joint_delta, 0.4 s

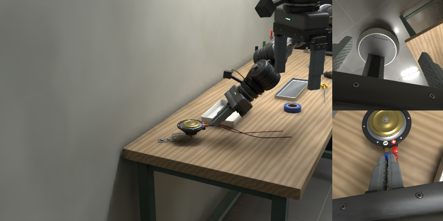R joints 10 71 -36 115 -23 -50 -88, 500 -490 61, 69 -18 -70, -16 -98 9, 4. L joints 135 -9 -132 84 -42 48 -172, 532 -5 348, 0 0 -100, 0 -100 0, 110. Torso joints 767. Camera 971 691 580, -24 -91 -35, -96 26 -3

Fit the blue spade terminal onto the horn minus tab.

R498492496492516496480496
